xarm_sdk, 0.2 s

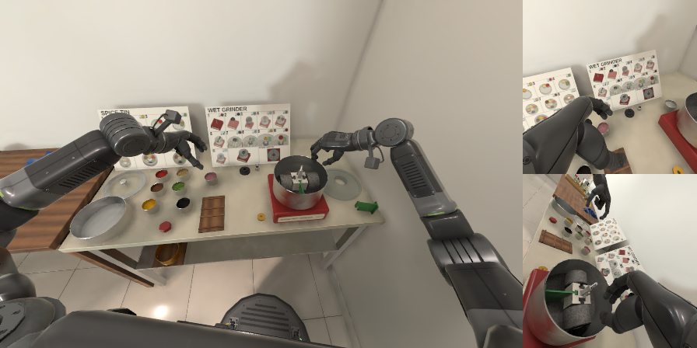R 544 -142 249, 23 15 -96, 34 91 22, 20, tips 15 29 125, 23 65 125, 6 64 125, -10 40 66, -21 39 60. L 476 258 283, 12 -45 -88, -97 -26 0, 72, tips 15 -3 124, 24 -90 125, 7 -90 125, -10 -40 66, -22 -39 59. Base. Head 7 47. Camera 71 10 662, 68 8 -73, 12 -99 0
right.set_servo_cartesian([543.8, -141.6, 248.6, 167.0, 8.9, 157.7])
right.set_gripper_position(178)
right.move_thumb(15.1, 29.3, 124.7)
right.move_index(23.5, 64.6, 125.2)
right.move_middle(6.2, 64.1, 125.5)
right.move_ring(-9.9, 40.5, 66.3)
right.move_little(-21.5, 38.7, 59.7)
left.set_servo_cartesian([476.1, 258.3, 282.6, -179.8, -28.1, -75.1])
left.set_gripper_position(637)
left.move_thumb(15.1, -3.3, 124.3)
left.move_index(23.5, -90.2, 125.4)
left.move_middle(6.8, -90.2, 125.4)
left.move_ring(-9.9, -40.2, 66.0)
left.move_little(-21.6, -38.9, 59.4)
base.move(0.0, 0.0, 0.0)
head.move(6.9, 46.9)

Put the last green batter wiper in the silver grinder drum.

right.set_servo_cartesian([564.8, -162.0, 245.1, 164.2, 11.4, 142.2])
right.set_gripper_position(181)
right.move_thumb(15.2, 29.6, 124.7)
right.move_index(23.5, 64.5, 125.2)
right.move_middle(6.1, 64.2, 125.5)
right.move_ring(-10.0, 40.5, 65.8)
right.move_little(-21.1, 38.9, 59.3)
left.set_servo_cartesian([476.0, 258.2, 282.6, -179.8, -28.1, -75.1])
left.set_gripper_position(634)
left.move_thumb(15.0, -3.5, 124.3)
left.move_index(23.3, -89.9, 125.4)
left.move_middle(6.4, -90.7, 125.4)
left.move_ring(-10.0, -40.2, 65.8)
left.move_little(-21.4, -38.9, 59.4)
base.move(-0.1, 0.1, 0.0)
